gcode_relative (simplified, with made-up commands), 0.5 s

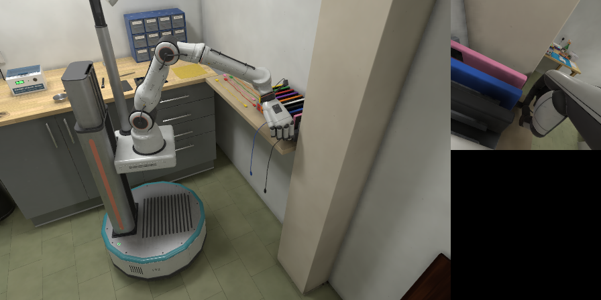R 696 -225 920, 18 3 -98, 21 -98 1, 0, tips 23 56 155, 26 74 158, 9 62 97, -14 57 88, -30 56 78. Base. Camera 233 -1282 1728, 14 78 -61, 98 -18 -1

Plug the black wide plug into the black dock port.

G91 G1 X6.1 Y2.1 Z0.3
M100 (thumb) -0.2 1.9 -0.9
M100 (index) 0.4 -2.6 -1.3
M100 (middle) 0.2 0.3 -4.7
M100 (ring) 0.3 1.1 -4.7
M100 (little) -1.5 1.8 -4.1
